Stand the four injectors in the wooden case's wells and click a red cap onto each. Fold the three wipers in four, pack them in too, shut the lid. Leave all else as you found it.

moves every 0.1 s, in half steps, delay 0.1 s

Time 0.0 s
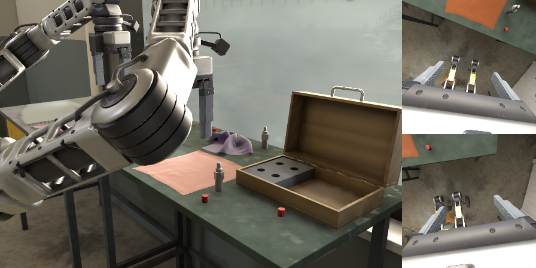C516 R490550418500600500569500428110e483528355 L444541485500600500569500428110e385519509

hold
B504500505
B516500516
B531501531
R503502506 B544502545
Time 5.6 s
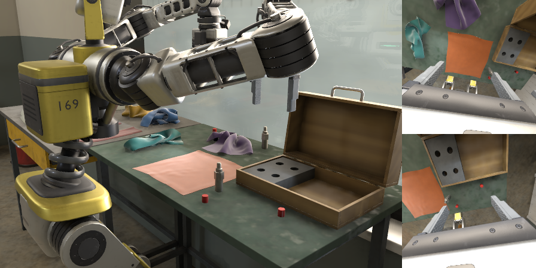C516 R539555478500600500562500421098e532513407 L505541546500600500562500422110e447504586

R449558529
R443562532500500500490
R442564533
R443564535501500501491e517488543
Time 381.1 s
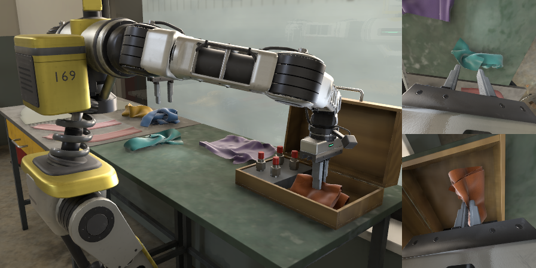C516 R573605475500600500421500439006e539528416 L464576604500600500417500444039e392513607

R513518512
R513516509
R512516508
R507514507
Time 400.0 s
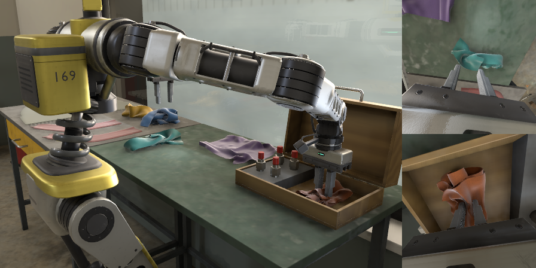C516 R576612478499600500439500579018e541530421 L464576604500600500417500444039e392513607

hold
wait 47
R500502500500500500509
hold
hold
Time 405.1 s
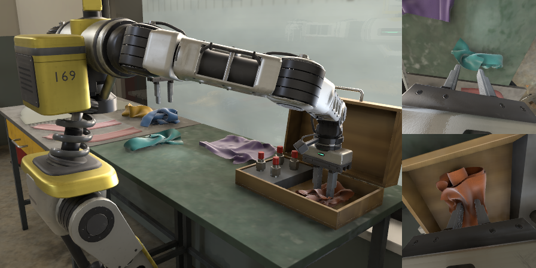C516 R576612478499600500439500579036e541530421 L464576604500600500417500444039e392513607

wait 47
R501500499500500500509
hold
hold
hold
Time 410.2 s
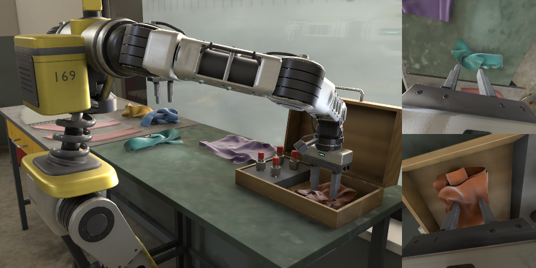C516 R576612478499600500439500579045e541530421 L464576604500600500417500444039e392513607

hold
hold
hold
hold
hold
hold
hold
hold
hold
hold
hold
hold
hold
hold
hold
hold
hold
hold
hold
hold
hold
hold
hold
hold
hold
hold
hold
hold
hold
hold
hold
hold
hold
hold
hold
hold
hold
hold
hold
hold
hold
hold
hold
hold
hold
hold
R500500500500500500509
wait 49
R500502500500500500509
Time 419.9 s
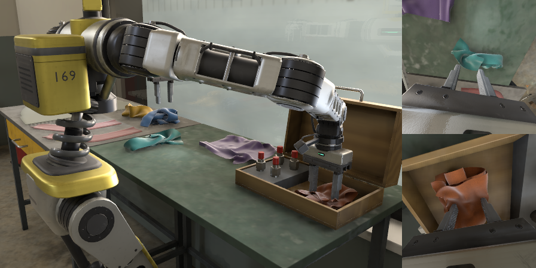C516 R576612478499600500439500579054e541530421 L464576604500600500417500444039e392513607

hold
hold
hold
R500500500500500500509
R500502500
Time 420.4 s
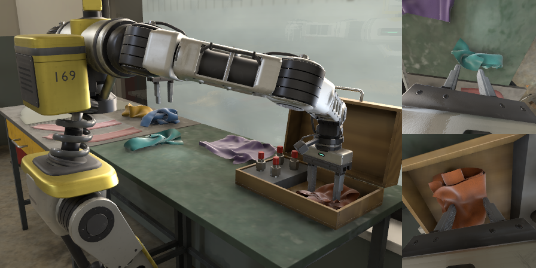C516 R576612478499600500439500579072e541530421 L464576604500600500417500444039e392513607

R500504500
R500506500
R500506500500500500508
hold
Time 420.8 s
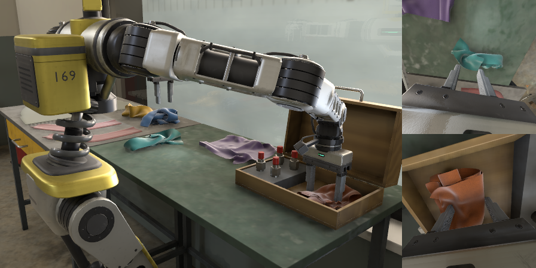C516 R576612478500600500439500579080e541531421 L464575604500600500417500444039e392513607

R499506499
hold
R499504499
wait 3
R500490500
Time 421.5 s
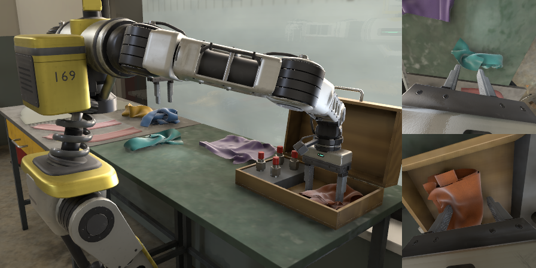C516 R576612478500600500439500579080e541531421 L464576604500600500417500444039e392513607

R500478500
R500462500
R499450499500498500493
R497448497500490500500
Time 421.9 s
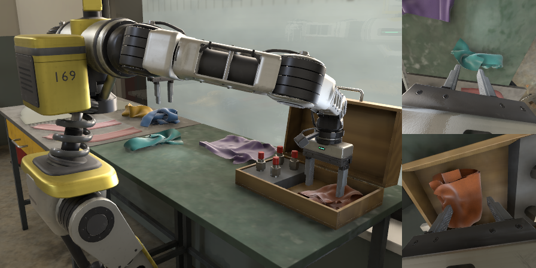C516 R576605477500600500438500579078e540528419 L464575604500600500417500444039e392513607

R496452496501482501489
R496454496501476501500
R494458495500474500495
R496464496500478500500
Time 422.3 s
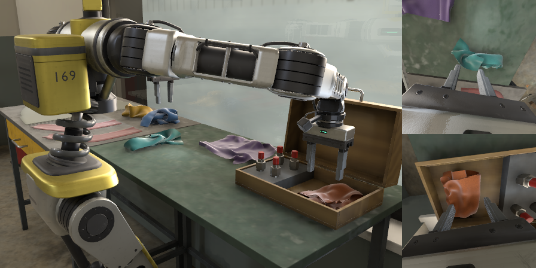C516 R575595477500600500426500568062e539524416 L464575604500600500417500444039e392513607

R497470494500482500500
R498478496500488500500
R499484499500492500500
hold
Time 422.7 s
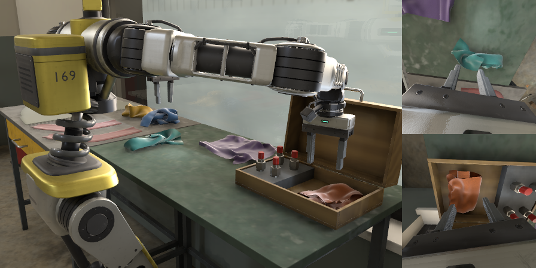C516 R575589476500600500420500560062e539523414 L464575604500600500417500444039e392513607

R500498500500498500503
hold
R500500500500500500495
hold
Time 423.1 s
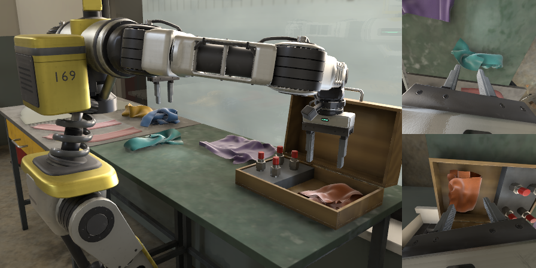C516 R575589476500600500419500559060e539523414 L464575604500600500417500444039e392513607

hold
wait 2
R500502500503502503500
R500506500504504504500
R500508497504508504500
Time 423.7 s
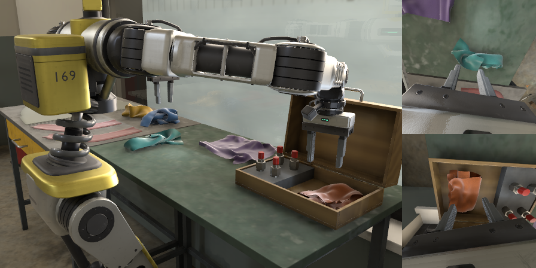C516 R575589476499600502420498560060e539523414 L464576604500600500417500444039e392513607

R501510496506512505500
R501510496509512508500
R501512496509512508500
R501512496509514508500
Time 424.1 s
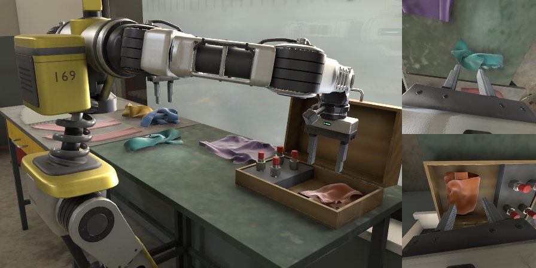C516 R575591475494600507425491566060e538524412 L464576604500600500417500444039e392513607

R503512497509514508503
R503512497509514508500
R501512496509514508496
R501512496509514508500
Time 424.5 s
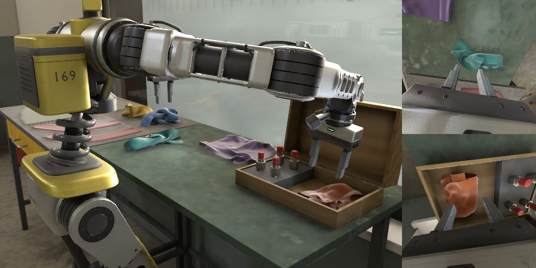C516 R575594474489598515434482572061e537525411 L464576604500600500417500444039e392513607

R503510497509514508500
R501512496509514508500
R501512496509514508500
R501512496509514508500
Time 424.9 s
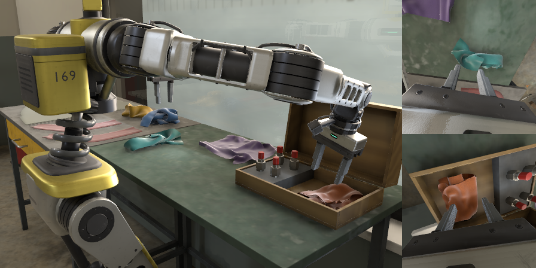C516 R576597473485596523443473578059e536526410 L464576604500600500417500444039e392513607

R503516497509512508503
R501526499506508505500
R500536500503506503496
R500538500501502501500
